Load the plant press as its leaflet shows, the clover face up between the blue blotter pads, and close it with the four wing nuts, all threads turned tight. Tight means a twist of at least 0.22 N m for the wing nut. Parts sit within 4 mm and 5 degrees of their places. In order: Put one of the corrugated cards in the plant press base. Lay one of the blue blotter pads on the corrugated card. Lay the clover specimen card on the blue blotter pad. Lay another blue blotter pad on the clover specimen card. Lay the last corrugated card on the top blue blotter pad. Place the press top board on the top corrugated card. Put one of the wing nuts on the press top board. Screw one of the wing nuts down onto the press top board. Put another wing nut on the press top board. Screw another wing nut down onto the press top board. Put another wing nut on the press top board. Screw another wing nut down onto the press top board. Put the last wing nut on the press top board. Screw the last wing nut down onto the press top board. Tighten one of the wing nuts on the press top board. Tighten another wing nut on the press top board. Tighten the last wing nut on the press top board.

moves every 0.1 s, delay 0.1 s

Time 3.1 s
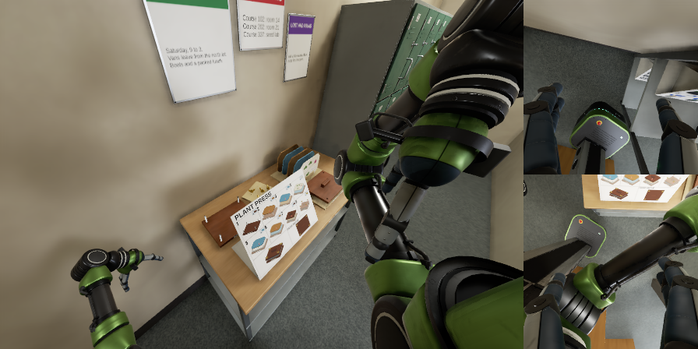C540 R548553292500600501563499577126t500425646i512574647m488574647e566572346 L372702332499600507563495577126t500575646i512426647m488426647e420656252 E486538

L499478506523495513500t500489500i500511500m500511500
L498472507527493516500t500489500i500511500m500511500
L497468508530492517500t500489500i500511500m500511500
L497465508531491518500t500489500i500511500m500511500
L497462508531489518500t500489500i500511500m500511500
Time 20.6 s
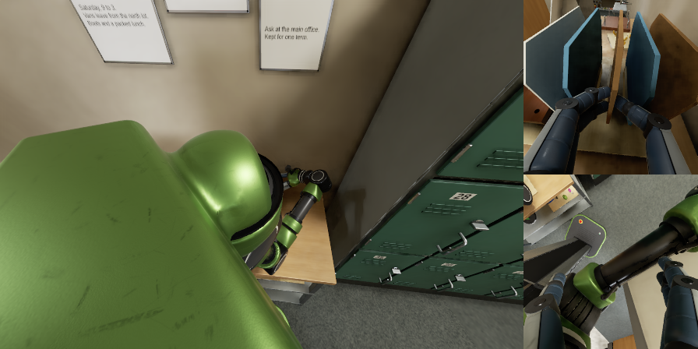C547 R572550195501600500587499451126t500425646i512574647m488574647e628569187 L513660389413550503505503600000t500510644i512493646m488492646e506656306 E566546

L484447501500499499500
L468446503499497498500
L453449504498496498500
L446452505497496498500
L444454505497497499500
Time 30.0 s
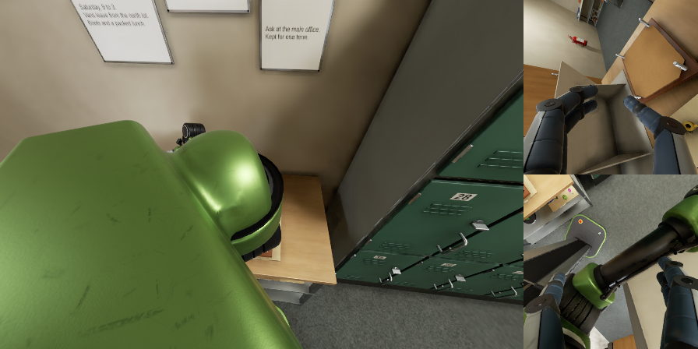C547 R572550195501600500587499451126t500425646i512574647m488574647e628569187 L387637399415540467525587542036t500527646i512474647m488474647e463638340 E566546

L571471487527489511500
L577485486524492508500
L581495485522494505500
L582500485521496504500
L582501485521497502500
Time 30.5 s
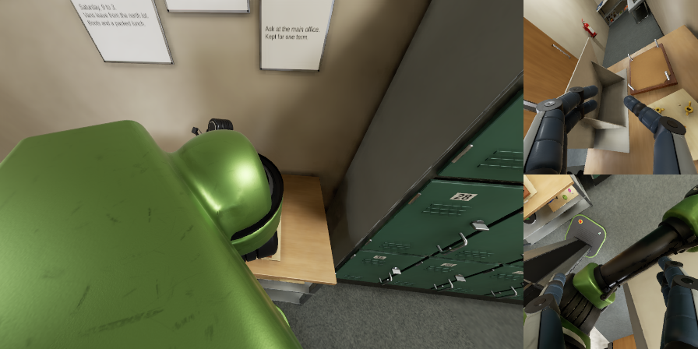C547 R572550195501600500587499451126t500425646i512574647m488574647e628569187 L416625395413539469504567574036t500527646i512474647m488474647e478646334 E566546

L582501485520499500500
L581501484520500499500
L581502484520502497500
L582502485520503496500
L582501485519504494500
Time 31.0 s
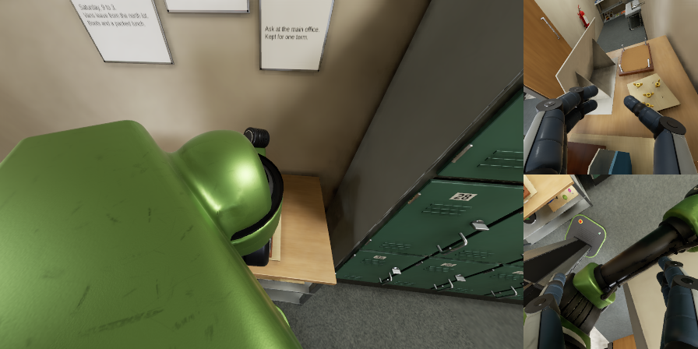C547 R572550195501600500587499451126t500425646i512574647m488574647e628569187 L450625389413546482503542591036t500527646i512474647m488474647e492653322 E566546

L582501485519504493500
L581501484518505492500
L581501485517506491500
L581501485516506491500
L582502485515506490500
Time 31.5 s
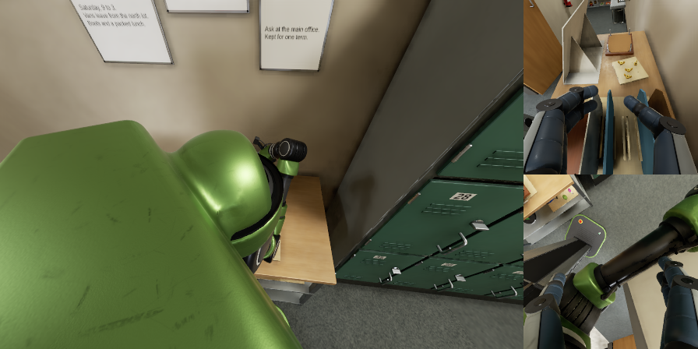C547 R572550195501600500587499451126t500425646i512574647m488574647e628569187 L485626383418557502513515598036t500527646i512474647m488474647e502655313 E566546

L581506485514505490500
L574519487510501494500
L564535490506497498500
L544555494501492506500
L524567498497489511500
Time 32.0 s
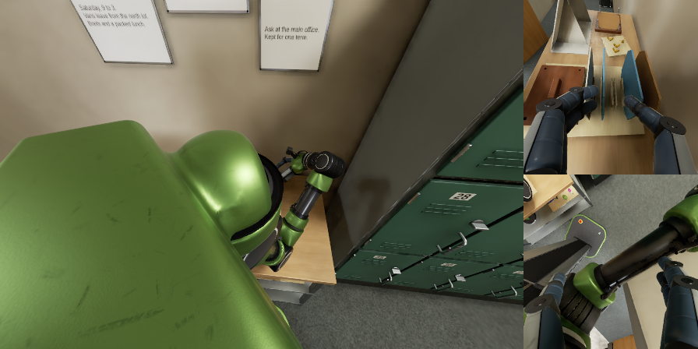C547 R572550195501600500587499451126t500425646i512574647m488574647e628569187 L517631378424563516518496598036t500527646i512474647m488474647e511655307 E566546

L509564500495490513500
L502552500496492511500
L500532500498495507500
hold
hold
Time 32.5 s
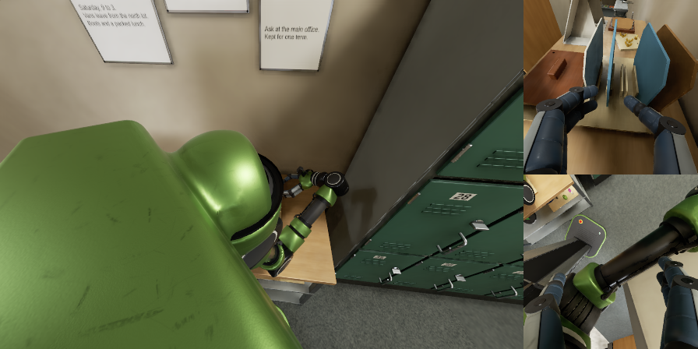C547 R572550195501600500587499451126t500425646i512574647m488574647e628569186 L523654377414550503505502600036t500527646i512474647m488474647e510656304 E566546

hold
hold
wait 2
L498500501
hold
hold
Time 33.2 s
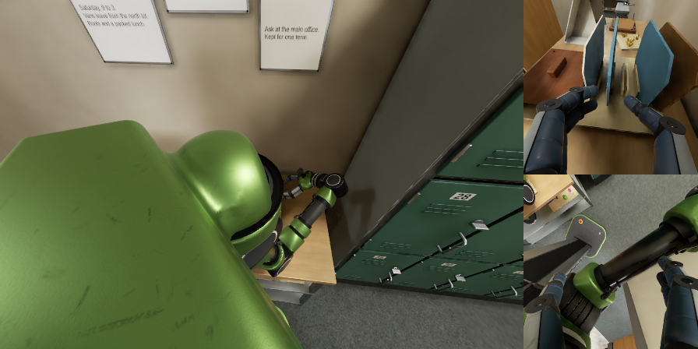C547 R572550195501600500587499451126t500425646i512574647m488574647e628569187 L523656378413550503504502600036t500527646i512474647m488474647e510656304 E566546

hold
L493503499t500496500i500504500m500505500
L487507499t500495500i500505500
L482510499t500495500m500506500
L480510499t500495500i500505500m500506500
L481510499499501500500t500495500i500505500m500506500
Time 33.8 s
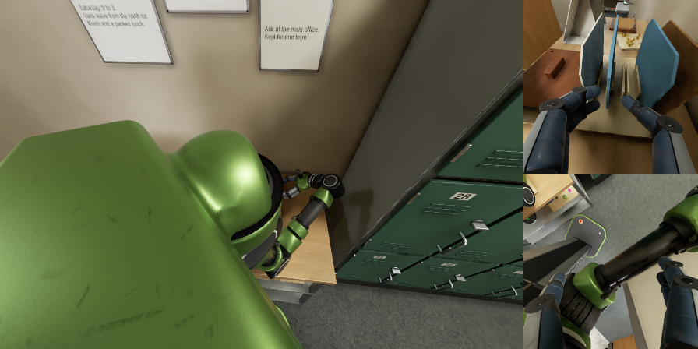C547 R572550195501600500587499451126t500425646i512574647m488574647e628569187 L520657378413550503504502600028t500523646i512478647m488478647e507657303 E566546

L482509500t500495500i500505500m500506500
L484509500t500495500i500505500m500506500
L486507500t500495500i500505500m500506500
L490505500t500495500i500505500m500506500
Lt500495500i500505500m500506500
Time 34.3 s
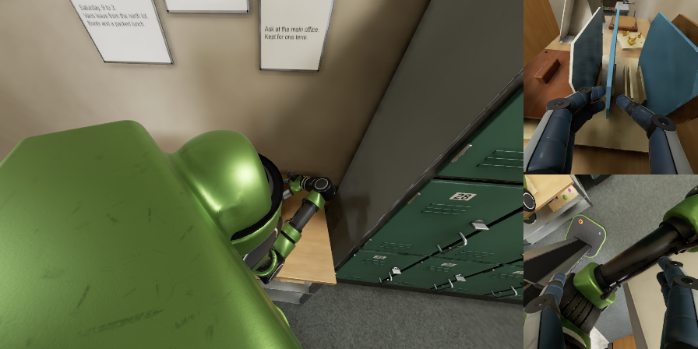C547 R572550195501600500587499451126t500425646i512574647m488574647e628569187 L513662378413550503505503600014t500516646i512485647m488486647e503658300 E566546

Lt500495500i500505500m500506500
Lt500495500i500505500m500506500
Lt500495500i500505500m500501499
Lt500500499i500505500
Lt500495498i500503499m500506498
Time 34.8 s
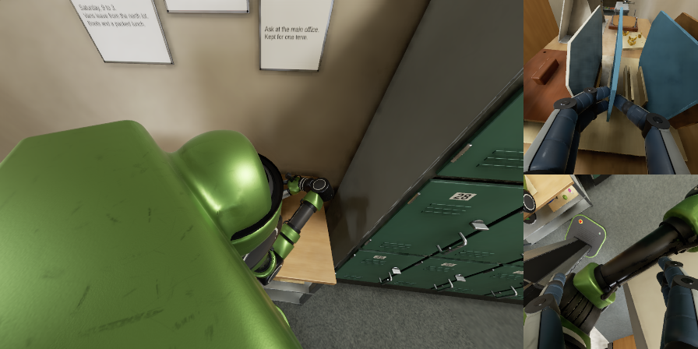C547 R572550195501600500587499451126t500425646i512574647m488574647e628569187 L512662378413550503505503600002t500510646i512491647m488491648e502658299 E566546

Lt500488494i500508496m500513495
L499493500t500481490i500512493m500517493
L499481500t500480490i500513493m500517492
L498465500t500481490
L495452501
L485444504500499499500
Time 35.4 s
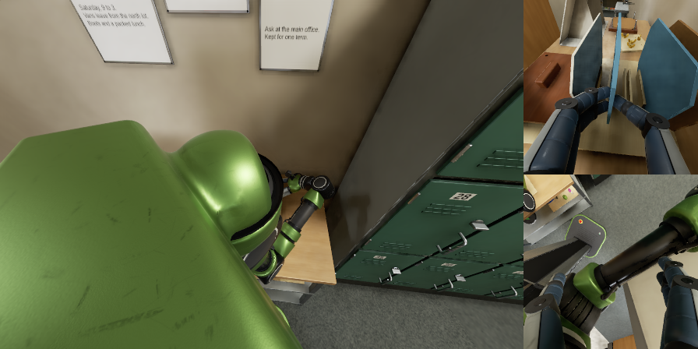C547 R572550195501600500587499451126t500425646i512574647m488574647e628569187 L512657378414550503505503600000t500509645i512493646m488493647e503658300 E566546

L469441508499497498500
L454441510499496497500
L444443510498497497500
L440446508498498499500
L438448505498498500500
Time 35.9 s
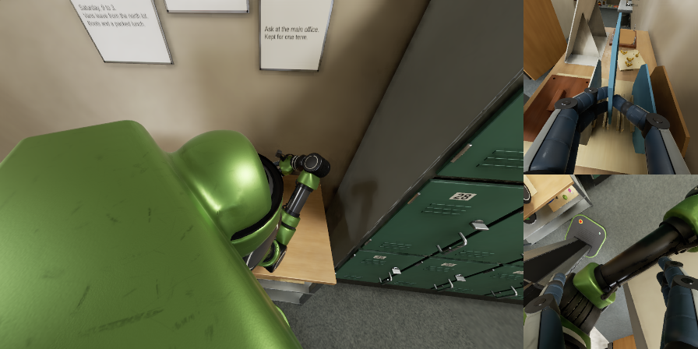C547 R572550195501600500587499451126t500425646i512574647m488574647e628569187 L499634381416554499502505600000t500509645i512492646m488493647e505656309 E566546

L437450503497498502500t500482491i500514493
L436452502495499504500
L435455504493500507500
L433459506490500508500
L432463511485500510500
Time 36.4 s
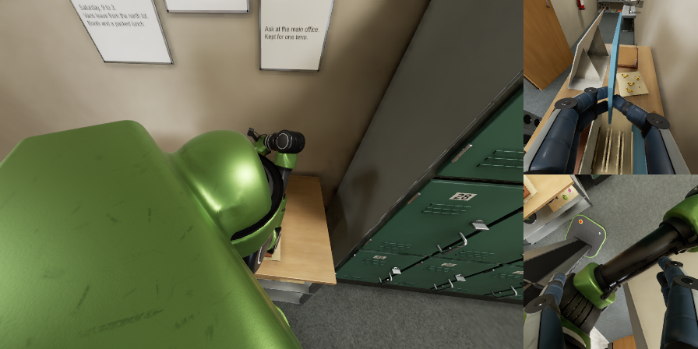C547 R572550195501600500587499451126t500425646i512574647m488574647e628569187 L473613383414551494500511599000t500509645i512492646m488493647e502652321 E566546

L431468516481501510500
L431474523476502510500
L430481528473502509500
L430489533469502508500
L429497535467503506500
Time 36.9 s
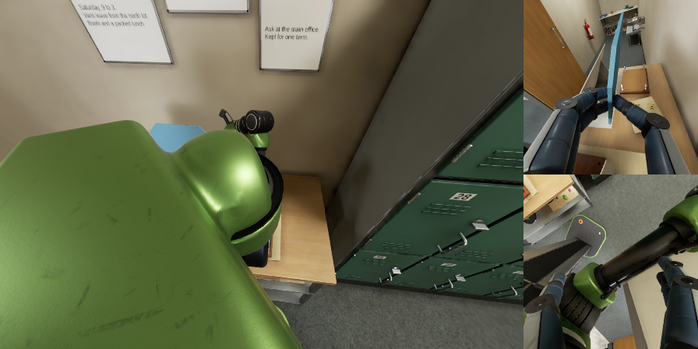C547 R572550195501600500587499451126t500425646i512574647m488574647e628569186 L444600390408536483498538592000t500509645i512492646m488493647e492645337 E566546

L429504536466504503500
L429511534466504500500
L429518531465504497500
L430524527466505494500i500515493m500516493
L430530521466505492500
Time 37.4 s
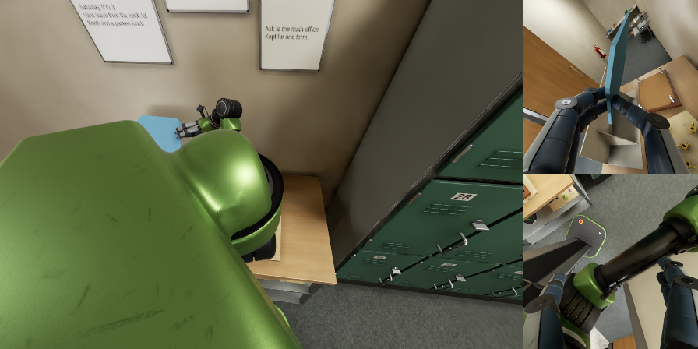C547 R572550195501600500587499451126t500425646i512574647m488574647e628569186 L414601404406521472499577563000t500509645i512492646m488493647e477635348 E566546

L431535515467505490500
L432539508467505487500
L434543501468505485500t500484492i500516492m500518492
L437546494470505483500
L441548487472504482500
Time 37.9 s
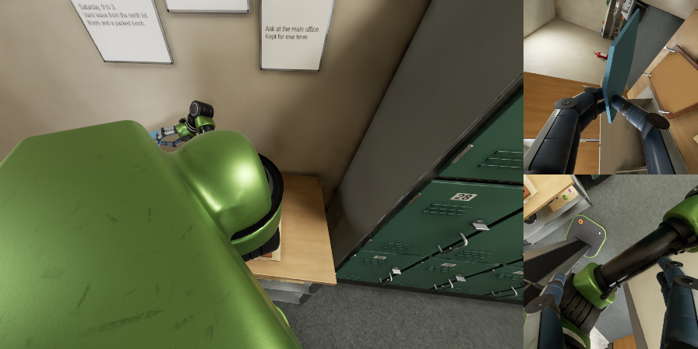C547 R572550195501600500587499451126t500425646i512574647m488574647e628569186 L385615411408520468515597519000t500508644i512492647m488492648e462625353 E566546

L449545483475504482500
L459537481480503484500
L472525484486502488500
L486513490
hold
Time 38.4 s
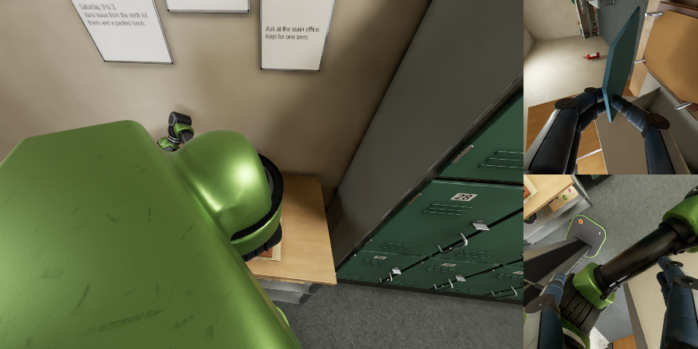C547 R572550195501600500587499451126t500425646i512574647m488574647e629569186 L365633405412530463538591485000t500508644i512492646m488492648e449616354 E566546

hold
hold
L499499499
hold
hold
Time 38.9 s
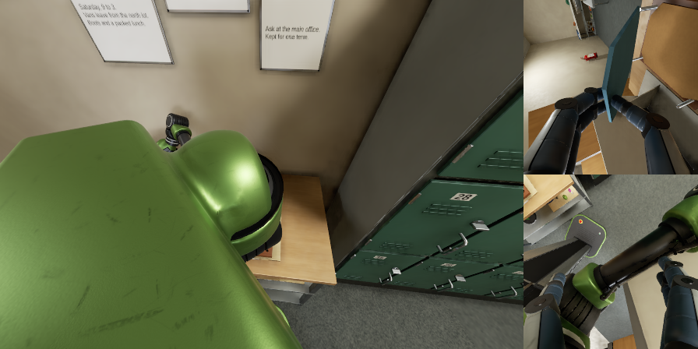C547 R572550195501600500587499451126t500425646i512574647m488574647e628569186 L363634404413531463540590482000t500508644i512492646m488492648e448615354 E566546

hold
hold
L500498498
Lt500485493m500519491
hold
L500499498
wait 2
L498512498499501502500
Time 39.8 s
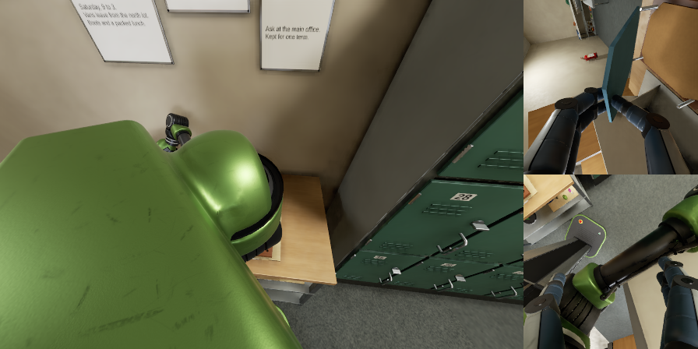C547 R572550195501600500587499451126t500425646i512574647m488574647e628569186 L363634404413531463540590482000t500508644i512492646m488492648e448615354 E566546

L497524498499501504500
L496535498498502505500
L496537498499501506500
L497534498499501505500
L499529498501500504500
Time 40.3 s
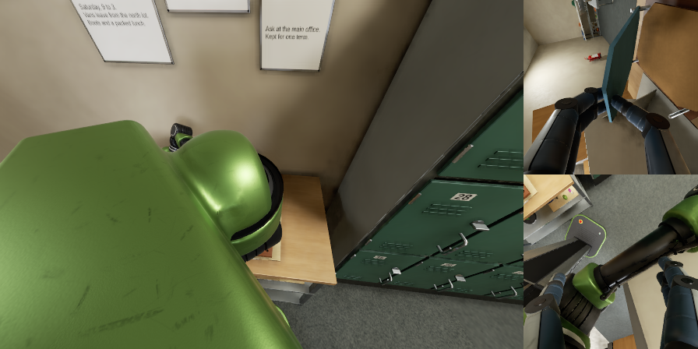C547 R572550195501600500587499451126t500425646i512574647m488574647e628569186 L362645403410525463534592480000t500508644i512492646m488492648e449618353 E566546

L503525498503499501500
L507523498506498498500
L509522498508497497500
L509521497508496496500i500517491
L509521497508495496500
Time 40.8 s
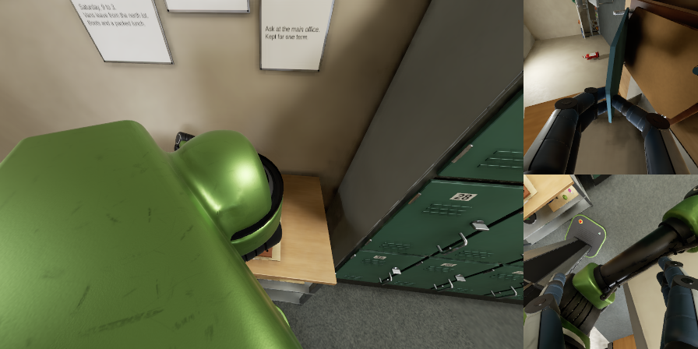C547 R572550195501600500587499451126t500425646i512574647m488574647e628569186 L364656403411527463534593487000t500509645i512492646m488493648e450620352 E566546

L508520497508496496500
L507519497508496496500
L505517498508497496500
L504516498507498496500i500515492m500516491
L503515498507498497500
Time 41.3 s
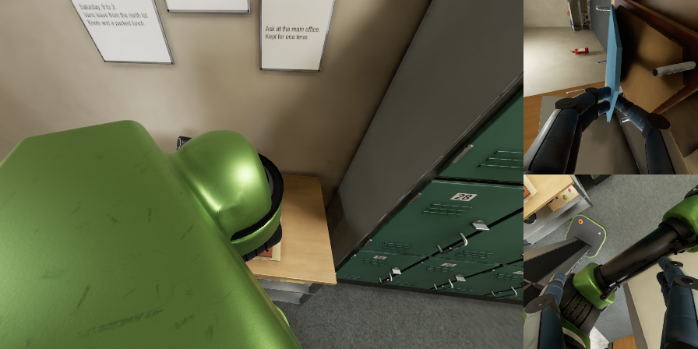C547 R572550195501600500587499451126t500425646i512574647m488574647e628569186 L368665403415536461540592499000t500510645i512494645m488494647e451623350 E566546

L503515498506499497500
L503515498506498497500
L503515498506499497500t500482492i500513494m500515493
L502514498506499497500
L502513498506499497500
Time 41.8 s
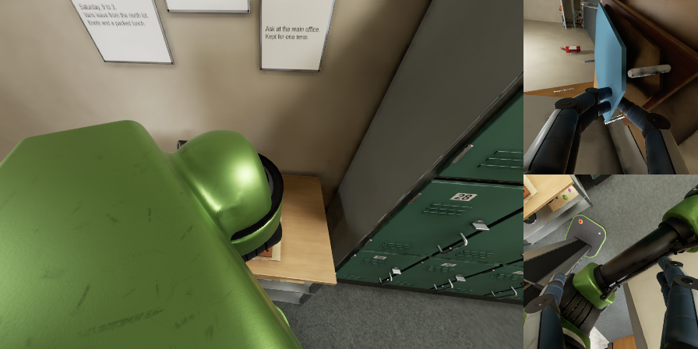C547 R572550195501600500587499451126t500425646i512574647m488574647e628569186 L369672402418543463543590508000t500511646i512494645m488495646e451625348 E566546

L502512498506499497500t500480490m500514493
L501508498504499498500
hold
L500501499
hold
